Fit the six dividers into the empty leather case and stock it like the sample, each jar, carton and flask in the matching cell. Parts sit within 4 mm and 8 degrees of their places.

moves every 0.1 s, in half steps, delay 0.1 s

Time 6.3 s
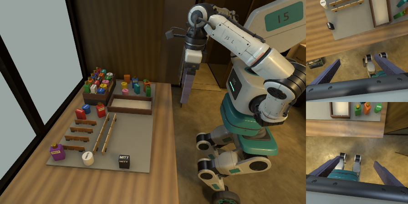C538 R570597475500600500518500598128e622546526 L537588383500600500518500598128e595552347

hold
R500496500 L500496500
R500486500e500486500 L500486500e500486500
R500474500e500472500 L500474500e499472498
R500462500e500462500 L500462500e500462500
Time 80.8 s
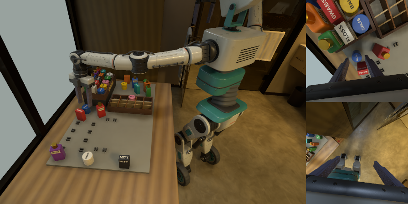C538 R590559557500600500584500554128e663507555 L414650432496599491590500457059e490577420

hold
L499514498
L499526498
L498528501
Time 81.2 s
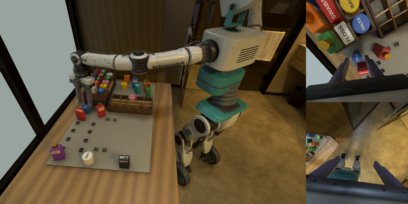C538 R590559557500600500584500554128e663507555 L414651432495599490590500457059e490577420

L498522501
L500512500
hold
L500500500498500501500
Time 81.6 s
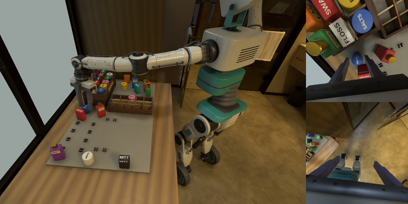C538 R590559557500600500584500554128e663507555 L414656432495599490590500457059e490579422

L500500500498500501479
hold
hold
hold
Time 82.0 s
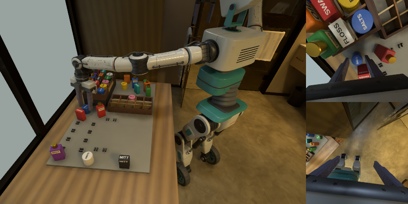C538 R590559557500600500584500554128e663507555 L414656431495599489591500457059e490579421

hold
hold
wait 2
L505474502500496500500
L517446505500490500500
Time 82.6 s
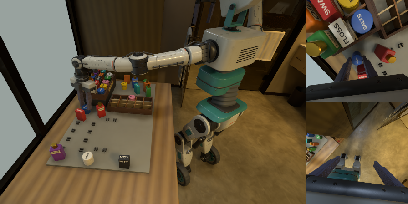C538 R590559557500600500584500554128e663507555 L414655431495599489591500458041e490578420

L542426510502474499500
L566416519502458499500
L580416522499450498500
L587424522501446497500
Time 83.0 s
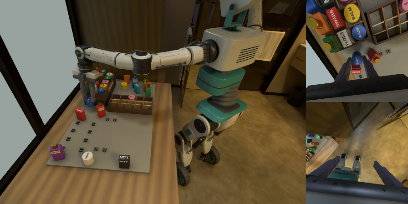C538 R590559557500600500584500554128e663507555 L422641434496599489597501475041e494573411

L594448526501440497500
L603476527501436497500
L606500528501434497500e530490459
L604516530501434497500e530494464
